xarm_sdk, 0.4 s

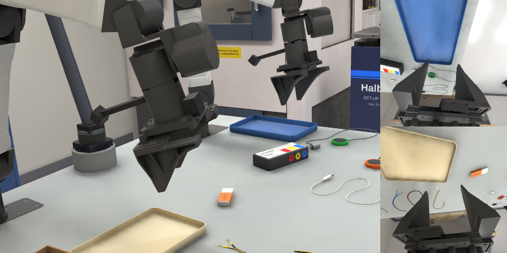R 381 -148 107, 18 21 -96, -40 91 12, 75. L 256 453 87, 19 -3 -98, 13 99 0, 64. Camera 910 -679 392, -64 72 -27, 76 65 -7
right.set_servo_cartesian([381.2, -148.2, 106.7, 172.6, 14.2, -158.3])
right.set_gripper_position(850)
left.set_servo_cartesian([255.7, 453.4, 86.9, -179.9, 10.9, 172.8])
left.set_gripper_position(727)

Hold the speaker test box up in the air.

right.set_servo_cartesian([368.4, -55.1, 94.2, 171.1, 24.8, -144.1])
left.set_servo_cartesian([318.0, 396.2, 63.1, -180.7, 18.6, 167.2])
